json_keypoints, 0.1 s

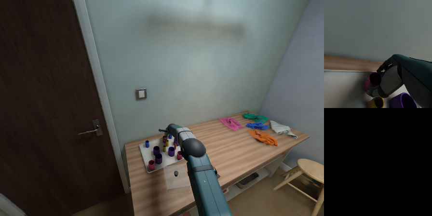R 815 181 844, 5 27 -96, 99 -14 2, 34, tips 15 13 124, 15 81 125, 6 44 74. Base. Camera 32 177 1530, 90 4 -44, 4 -100 0
{"arm": {"points": [808.1, 149.1, 959.2, 787.7, 185.3, 843.4, 841.4, 177.5, 844.3], "thumb": [15.0, 12.9, 124.3], "index": [14.8, 80.5, 125.2], "middle": [6.1, 43.9, 74.2]}, "base": [0.0, 0.0, 0.000]}

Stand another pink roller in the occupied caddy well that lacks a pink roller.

{"arm": {"points": [808.1, 148.5, 955.7, 787.8, 184.8, 840.0, 841.5, 177.2, 840.8], "thumb": [15.1, 12.8, 124.3], "index": [14.9, 80.7, 125.2], "middle": [6.1, 43.9, 74.3]}, "base": [-0.1, 0.0, 0.000]}
